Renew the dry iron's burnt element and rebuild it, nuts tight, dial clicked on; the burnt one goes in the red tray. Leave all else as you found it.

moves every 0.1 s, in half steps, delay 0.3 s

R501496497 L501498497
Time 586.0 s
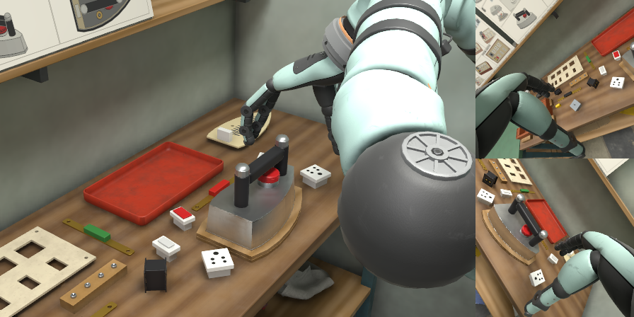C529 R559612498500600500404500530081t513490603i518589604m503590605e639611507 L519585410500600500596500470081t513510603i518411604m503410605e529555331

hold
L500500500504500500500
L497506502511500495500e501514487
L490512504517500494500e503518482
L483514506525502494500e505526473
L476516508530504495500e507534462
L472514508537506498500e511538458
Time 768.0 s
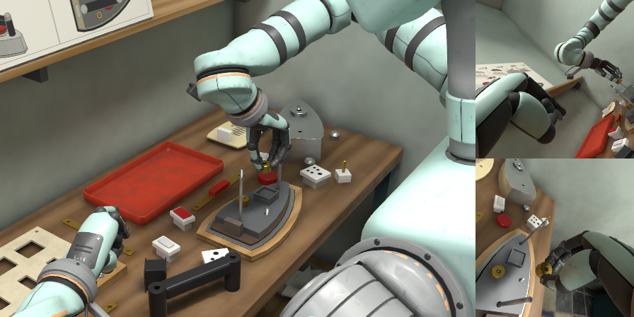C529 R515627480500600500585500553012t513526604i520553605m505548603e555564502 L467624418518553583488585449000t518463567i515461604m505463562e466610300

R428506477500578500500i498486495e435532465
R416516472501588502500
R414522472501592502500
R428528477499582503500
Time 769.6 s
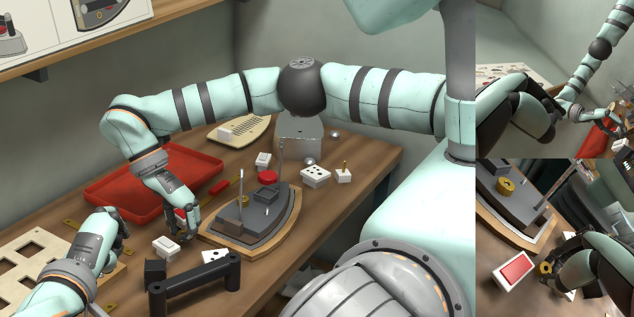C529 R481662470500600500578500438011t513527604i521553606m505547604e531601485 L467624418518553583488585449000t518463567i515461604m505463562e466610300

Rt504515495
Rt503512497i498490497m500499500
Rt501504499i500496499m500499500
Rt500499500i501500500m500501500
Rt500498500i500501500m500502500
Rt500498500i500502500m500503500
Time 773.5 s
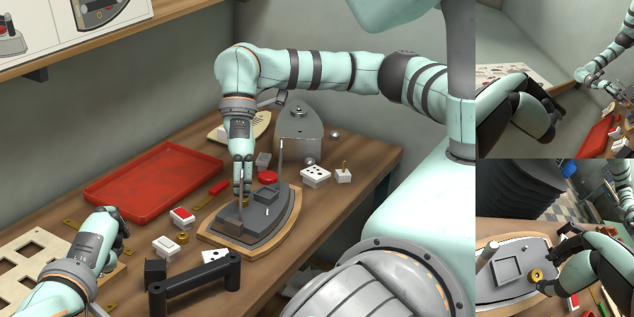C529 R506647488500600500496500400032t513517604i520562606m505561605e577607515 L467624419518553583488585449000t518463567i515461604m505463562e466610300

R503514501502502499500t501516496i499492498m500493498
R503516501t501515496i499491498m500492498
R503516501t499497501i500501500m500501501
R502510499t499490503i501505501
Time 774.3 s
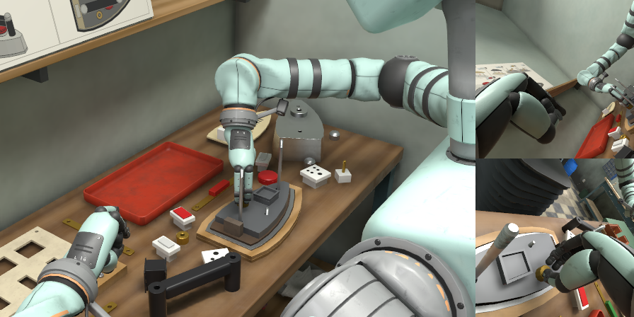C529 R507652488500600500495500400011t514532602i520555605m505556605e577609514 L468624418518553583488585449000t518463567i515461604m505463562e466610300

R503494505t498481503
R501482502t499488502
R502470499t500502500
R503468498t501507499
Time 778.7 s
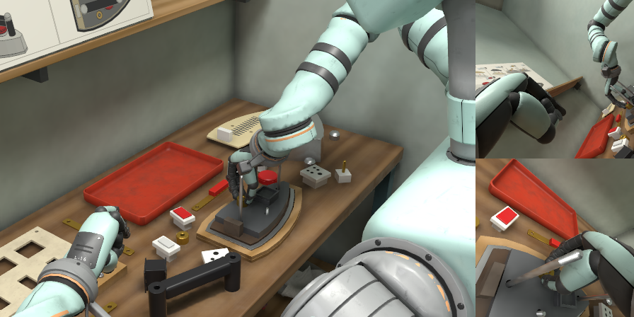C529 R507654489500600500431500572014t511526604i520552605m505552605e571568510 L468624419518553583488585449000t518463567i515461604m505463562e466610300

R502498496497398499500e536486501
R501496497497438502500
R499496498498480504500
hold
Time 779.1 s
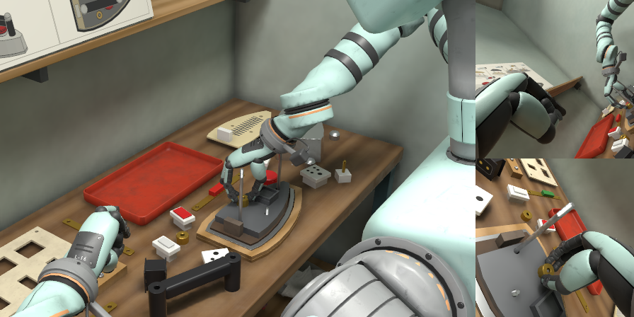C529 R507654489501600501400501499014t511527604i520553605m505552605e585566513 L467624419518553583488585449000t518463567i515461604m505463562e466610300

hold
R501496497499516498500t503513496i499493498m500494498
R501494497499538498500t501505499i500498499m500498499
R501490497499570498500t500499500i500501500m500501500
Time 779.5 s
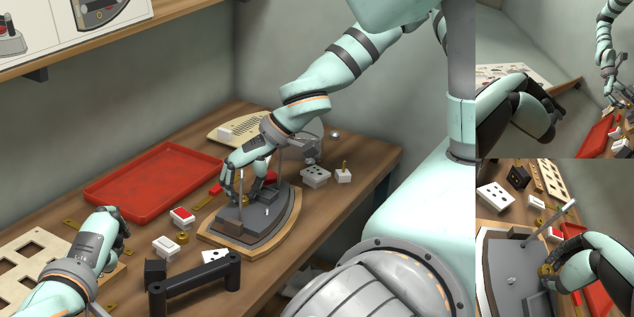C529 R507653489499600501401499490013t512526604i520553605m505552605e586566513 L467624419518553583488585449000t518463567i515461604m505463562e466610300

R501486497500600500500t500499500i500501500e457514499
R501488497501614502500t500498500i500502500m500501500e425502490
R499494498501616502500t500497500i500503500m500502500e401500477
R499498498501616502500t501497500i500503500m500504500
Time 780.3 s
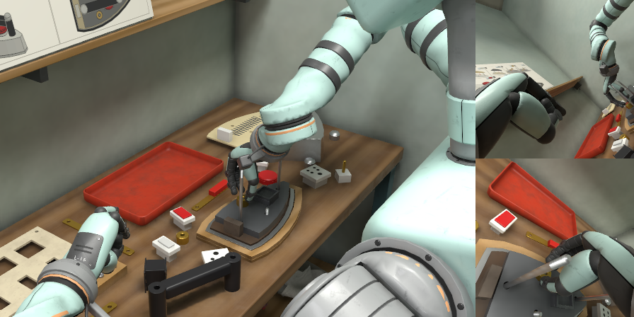C529 R507652489499600499467500594021t512523604i520557605m505556605e564570508 L467624418518553583488585449000t518463567i515461604m505463562e466610300

R502496496500616500500
R503498498500616500500
R503498501500614500500
R502498499500614500500
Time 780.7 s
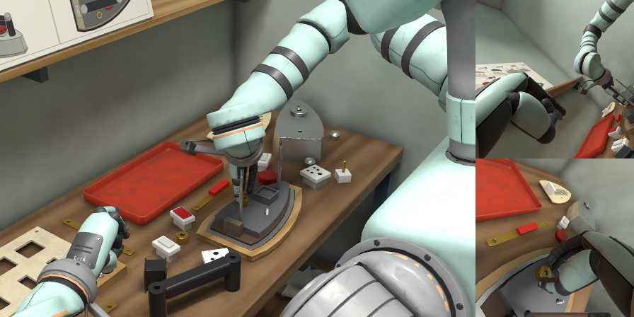C529 R507652489499600500550501587023t512521605i520557605m505557605e551574503 L467624418518553583488585449000t518463567i515461604m505463562e466610300

R503498498500612500500e501554509
R504498500500610500500
R503498501500612500500
R503500501498612501500
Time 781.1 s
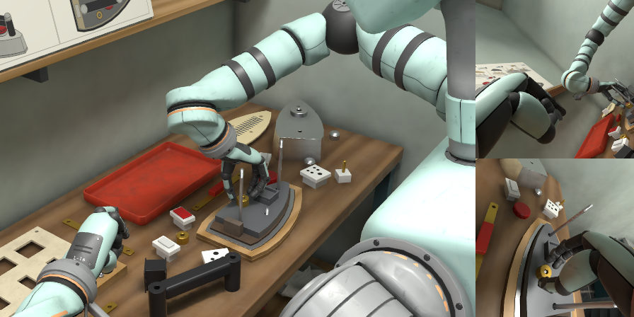C529 R507652488499600500598501517023t512521605i520557605m505557605e549583503 L467624418518553583488585449000t518463567i515461604m505463562e466610300

R504500502498610501500
R504498502498612501500e565576528
R503500501498612501500
R504506500501612502500
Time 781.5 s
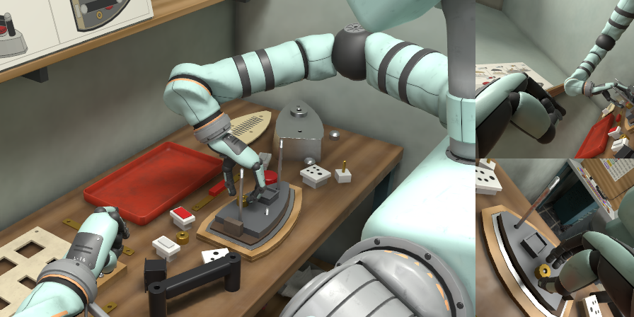C529 R507652488500600501578500437023t512521605i520557605m505557605e557597509 L467624418518553583488585449000t518463567i515461604m505463562e466610300

R503508501501604502500
R502504499499566503500
R502500499
hold
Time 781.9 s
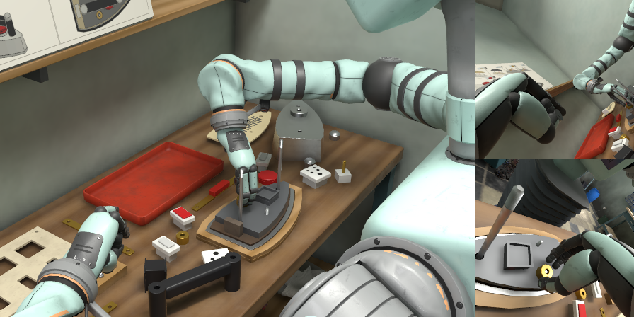C529 R507653489501600501506501400023t512521605i520557605m505557605e575612513 L467624418518553583488585449000t518463567i515461604m505463562e466610300

hold
hold
R503498498498498501500t500504500i500497500m500497500
R502498496498496501500t500506500i500495500m500495500
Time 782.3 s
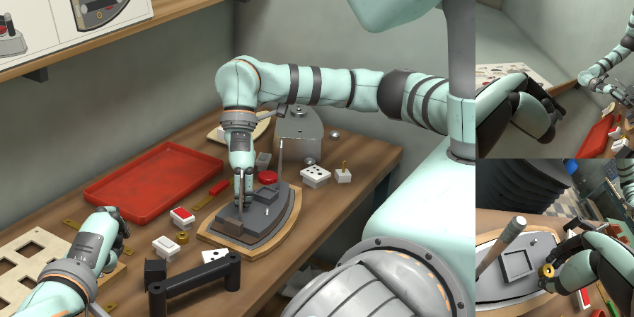C529 R507654489500600501496501400023t512521605i520557605m505557605e577614513 L467624418518553583488585449000t518463567i515461604m505463562e466610300

R501496497500492500500t500506500i500495500
R502496499500486500500t500501500i500495500m500495500
R502498499500472500500t501506498i499498499m500499499
R502498499500456500500t501512496i499495498m500497498
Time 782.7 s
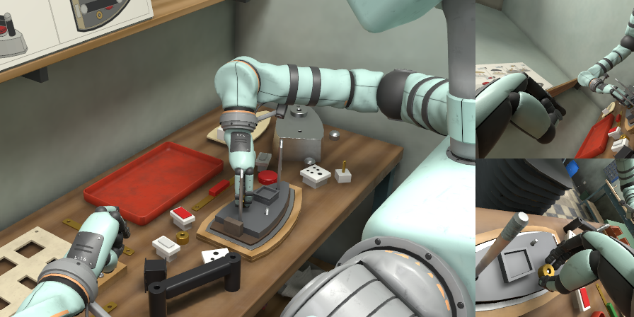C529 R507654488500600500499500400017t512524605i520553606m505553605e577614513 L467624419518553583488585449000t518463567i515461604m505463562e466610300

R502498499503428501500t502518494i498493497m500495497
R501496497503402501500
R502496496502392499500t501517495i499492498m500494498
R502496496502390499500i499491497
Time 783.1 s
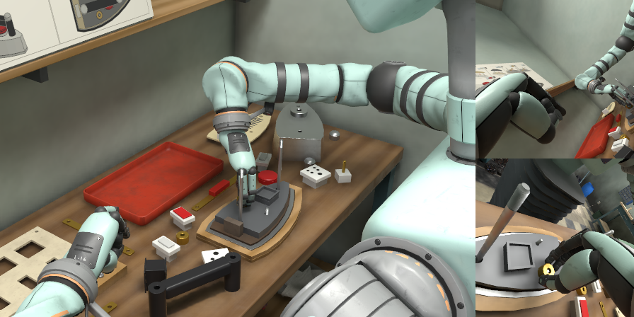C529 R507654489499600500534500406014t513525604i520553605m505552604e569608512 L467624419518553583488585449000t518463567i515461604m505463562e466610300

R503496498500390500500t500516495
R503496498500388500500
R502496499503388501500
R502496499503390501500e472454478
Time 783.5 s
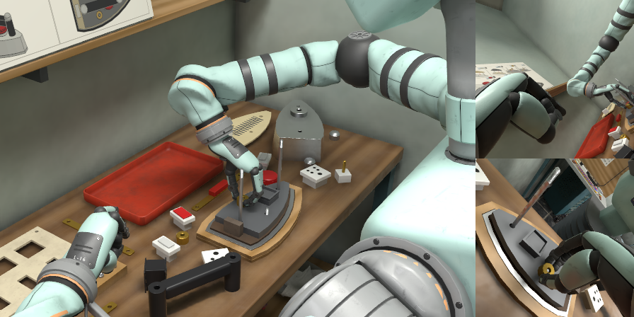C529 R507654488499600499596500471014t513526605i520553605m506552605e554593507 L467624418518553583488585449000t518463567i515461604m505463562e466610300

R502496499502390499500
R502496499502388499500
R502496499500388500500
R503496501500390500500
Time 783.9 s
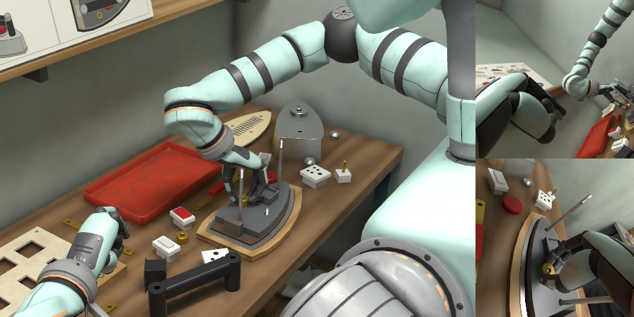C529 R507654488500600500591500542014t513526604i520553605m506552605e548582502 L467624418518553583488585449000t518463567i515461604m505463562e466610300

R503498501501390502500e534474516
R503500501499390503500
R502500499499390503500
R502496499501390502500t502516494i498493498
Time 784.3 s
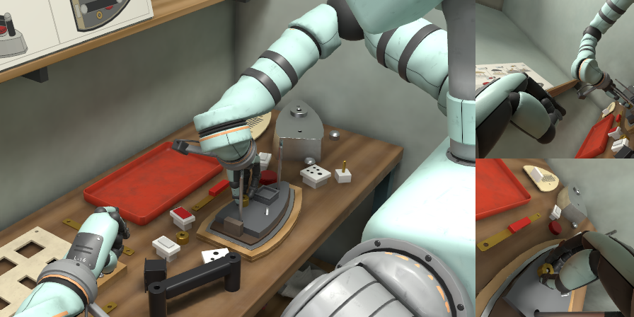C529 R507653488501600500529500596014t513527604i521553605m505553605e552573503 L467624418518553583488585449000t518463567i515461604m505463562e466610300

R502496499501390502500
R502496499500392500500
R502496499498392501500
R502498499498390501500
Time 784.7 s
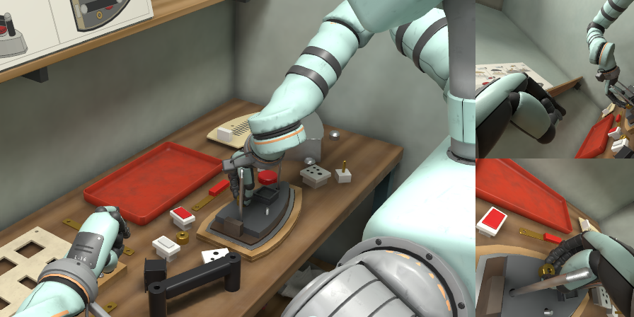C529 R507654488500600501447500585014t512527604i520553605m505553605e567570510 L467624418518553583488585449000t518463567i515461604m505463562e466610300

R502498499500390500500
R501498497497398499500
R499496498498438501500t504515495i499492497
R499496498499480503500
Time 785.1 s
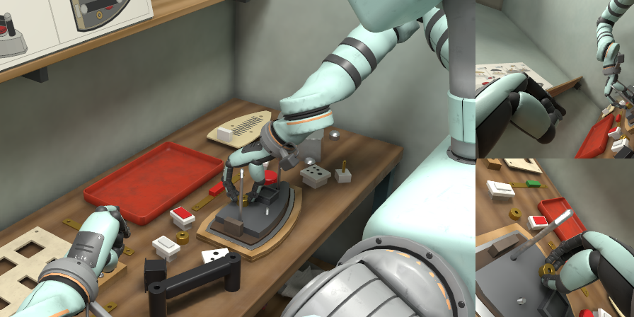C529 R507654488501600501402500518014t511527604i520553605m505553605e585569514 L468624419518553583488585449000t518463567i515461604m505463562e466610300

hold
hold
R501494497499516498500t503512497i499494499m499495498
R501492497499538498500t501504499i500498500m500498499
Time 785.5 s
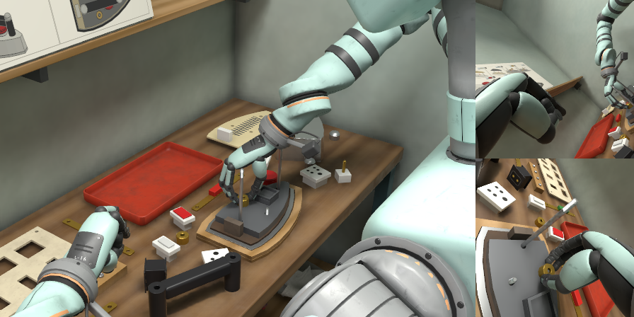C529 R507654489499600501401499489014t512526604i520553605m505553605e586567513 L467624419518553583488585449000t518463567i515461604m505463562e466610300

R501490497500570500500t500499500i500501500m500501500e483518503
R501486497500600500500t500499500m501501500e457512499
R498488497499614503500t500498500i499501500m500502500e425504490
R499494498499616503500t500497500i500502500m500503500e406498479
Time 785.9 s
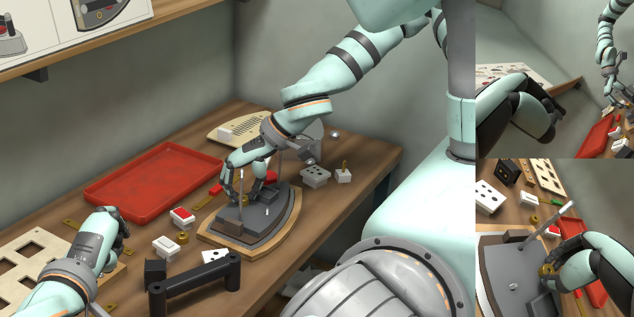C529 R507653489501600501401501517016t512526604i521554606m505554605e586569514 L467624419518553583488585449000t518463567i515461604m505463562e466610300

R500496500500616500500
R500496500502616499500
R502498499502618499500t501499500i500501500
R501498497502618499500t501499500
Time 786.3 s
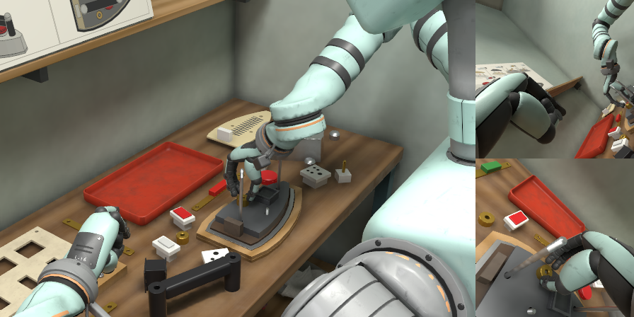C529 R507652489500600499457501590021t512523604i520556605m505557605e569569510 L467624418518553583488585449000t518463567i515461604m505463562e466610300

R502496496502616499500
R503496498502614499500i500501500
R503498498502614499500
R502498499500614500500e478546495
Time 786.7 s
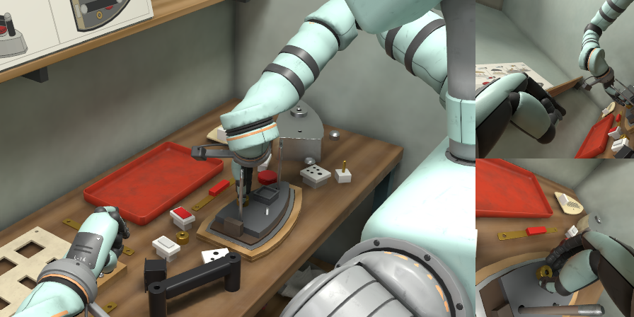C529 R507652488499600499531501595022t512522604i520556605m505557605e553572503 L467624418518553583488585449000t518463567i515461604m505463562e466610300

R503498501500614500500
R503498501500612500500
R503498498500610500500
R504498500500612500500
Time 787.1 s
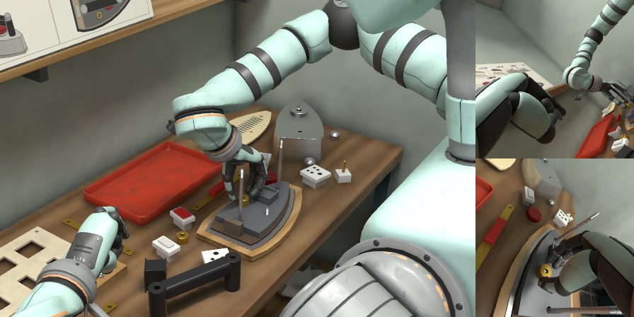C529 R507652488500600500593500538023t513522604i520557605m505557605e548581502 L467624418518553583488585449000t518463567i515461604m505463562e466610300

R503500501498612501500e541570528
R504500502498612501500
R504498502500610500500
R503498501500612500500
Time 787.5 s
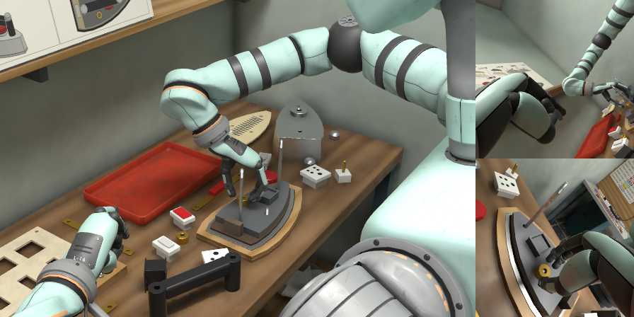C529 R507652488500600500584500446023t513522604i520557605m505557605e554593507 L467624418518553583488585449000t518463567i515461604m505463562e466610300

R504506500499612503500e583582516
R503510501499604503500
R503506501499566503500
R502500499
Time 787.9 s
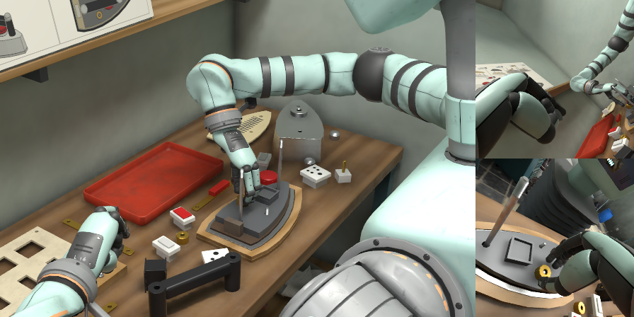C529 R507653488501600501515500401023t513522604i520557605m505557605e570609512 L467624418518553583488585449000t518463567i515461604m505463562e466610300

hold
hold
Rt500502500i500498500m500497500
R502498499500496500500t500505500i500495500m500495500
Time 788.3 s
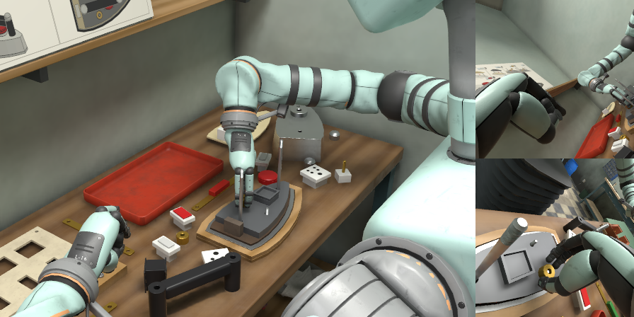C529 R507654488500600500496500400023t513522604i520557605m505557605e577615513 L467624418518553583488585449000t518463567i515461604m505463562e466610300

R502498499500490500500m500495500
R502496499500486500500t500502500i500495500m500495500
R502496499500474500500t500503499i499499499m500499499
R502498499500456500500t501509497i499497499m500496498
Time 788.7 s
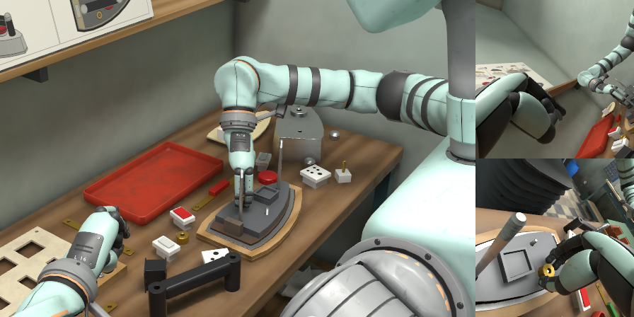C529 R507654488500600500500500400017t513524605i521554605m505553605e576614513 L467624419518553583488585449000t518463567i515461604m505463562e466610300

R501498497501428502500t501512496i499496498m500496497
R502496496501402502500t500511497
R502496496502392499500t500511497i499495499m500495498
R501496497502390499500t500513496
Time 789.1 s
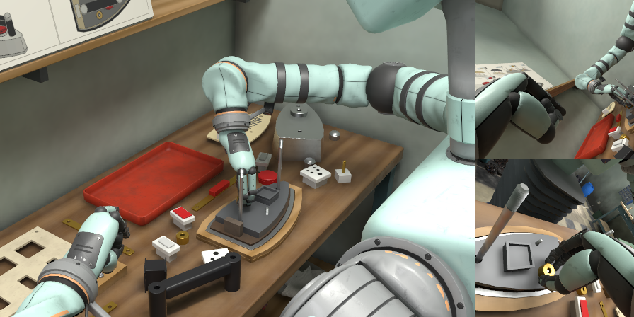C529 R507654488499600500534500406015t514525604i520553605m505552605e569608512 L467624419518553583488585449000t518463567i515461604m505463562e466610300

R503496498502388499500t500515495i499494498m499494498
R503496498503388501500t499514496
R502496499503390501500
R502496499500390500500
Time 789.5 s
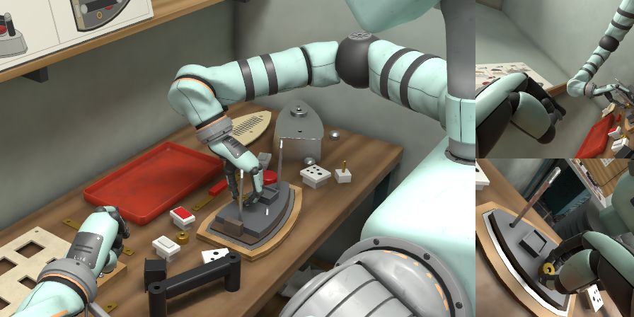C529 R507654488500600500592500461014t514526604i520553605m505552605e553593507 L467624418518553583488585449000t518463567i515461604m505463562e466610300

R503496498500388500500e486458485
R503496498502388499500
R503496501503390501500
R503496501500390500500
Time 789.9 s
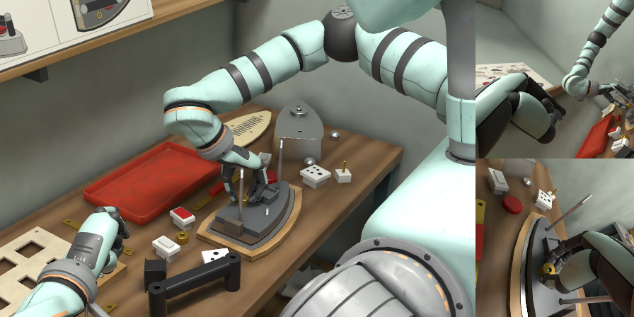C529 R507654488499600500591501542014t514527604i521553605m504552605e548582502 L467624418518553583488585449000t518463567i515461604m505463562e466610300

R503498501500390500500
R503500501499390503500e545482523
R503500501499390503500
R502498499501390502500t502513495
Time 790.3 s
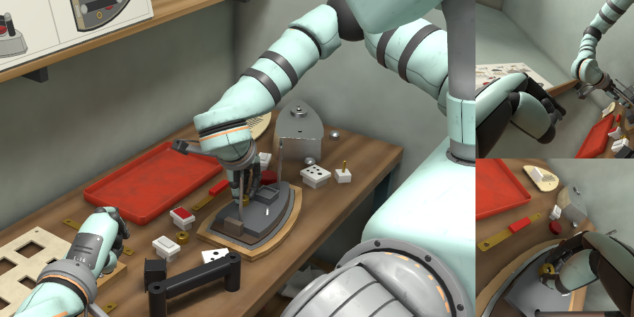C529 R507653488501600500529500596013t513527604i521553605m504552605e552573503 L467624418518553583488585449000t518463567i515461604m505463562e466610300

R500496500501390502500
R500496500500390500500
R502496499500390500500
R502498499498392501500
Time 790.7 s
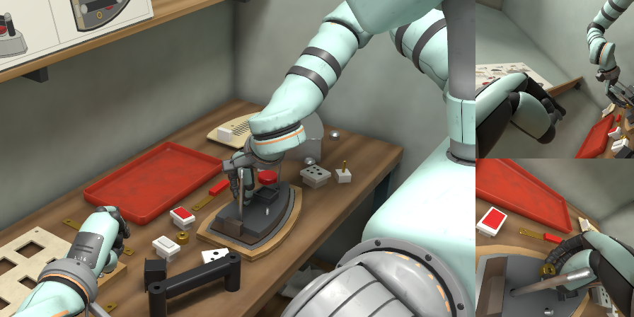C529 R507654488500600501448499585013t512527604i520552605m504553605e567570510 L467624418518553583488585449000t518463567i515461604m505463562e466610300

R502498499497392499500
R501498497497398499500e525470494
R499496498499438503500
R498494497499480503500
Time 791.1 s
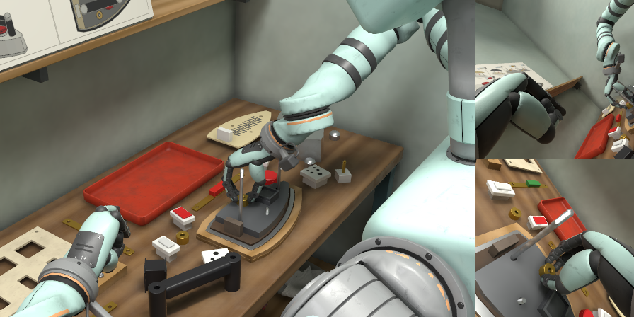C529 R507654488501600501402501518013t512527603i520552605m504553605e585570514 L468624419518553583488585449000t518463567i515461604m505463562e466610300

R498496497
hold
Rt502510497i499496499m501495498
R500494496500516500500t501504499i500499500m500498499
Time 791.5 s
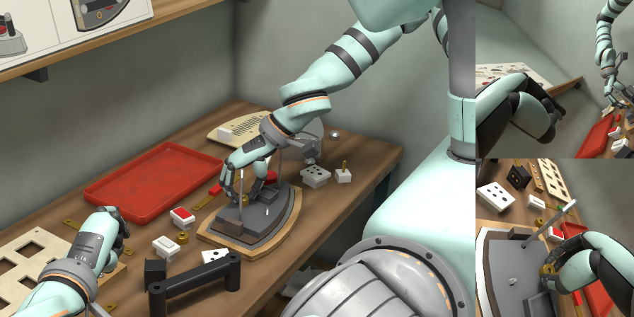C529 R507654489500600500401500490013t512526604i520552604m504552605e586566513 L467624419518553583488585449000t518463567i515461604m505463562e466610300

R500492496499536498500t500499500i500501500m500501500
R501490497499570498500t500499500i500501500m499501500
R501486497500600500500t501498500i500502500m500502500e460512500
R499488498501612502500e425506490
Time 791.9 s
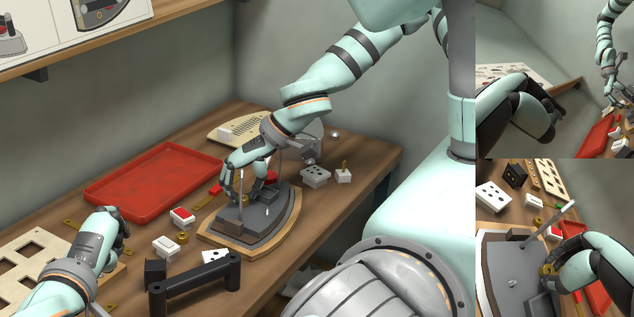C529 R507653488500600500400500502015t512525604i521553605m504553605e587568513 L467624419518553583488585449000t518463567i515461604m505463562e466610300

R499494498501616502500t500499500e406500481
R500498500501616502500t500499500m500502500
R500498500503616501500i500501500m501502500
R502496499502616499500t500498500i499502500
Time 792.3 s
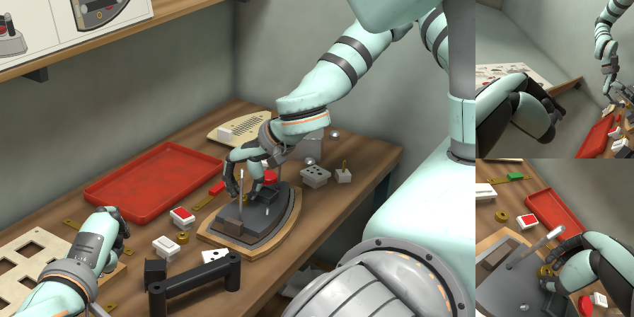C529 R507652488500600499431501572019t513524604i521555605m504555605e574569512 L467624418518553583488585449000t518463567i515461604m505463562e466610300

R501496497502616499500t500498501
R501496497502616499500
R503496498503616501500
R503498498500616500500
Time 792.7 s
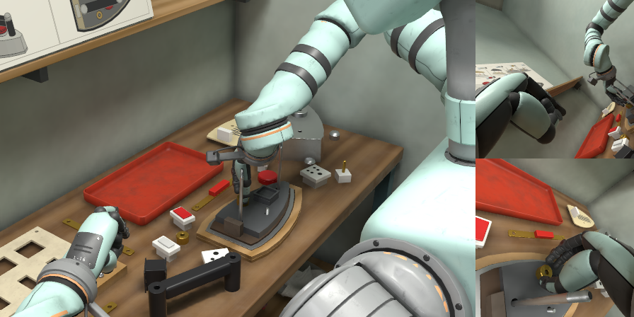C529 R507652489500600499509501600022t512522604i520556605m505557605e556571505 L467624418518553583488585449000t518463567i515461604m505463562e466610300

R502498499500614500500
R502498499500612500500
R503498501500612500500e502554511
R503498501500612500500
